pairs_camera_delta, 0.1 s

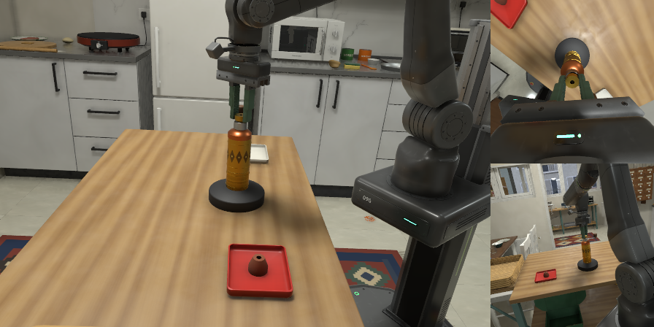R -10 -109 863, -6 92 39, -80 -28 53, 25. Camera 452, 6 -92 -39

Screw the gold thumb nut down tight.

position x=+0 y=+0 z=+0 rotation rx=-0.4 ry=+7.1 rz=+3.0 grip=+12
